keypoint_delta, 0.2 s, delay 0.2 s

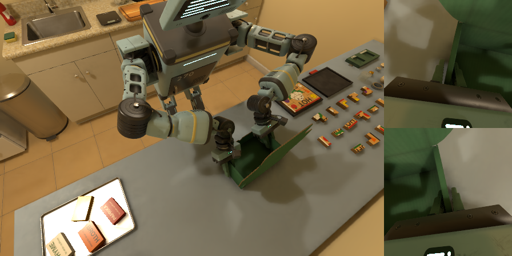R 145 699 262, 21 83 -52, -84 -12 -53, 19. L 344 693 392, 40 81 -42, -81 11 -57, 19. Base. Camera 1584, -1 82 57, 100 2 0

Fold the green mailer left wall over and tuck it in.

R499518498497496492504497497 L504523499508500506500500502 B500500500
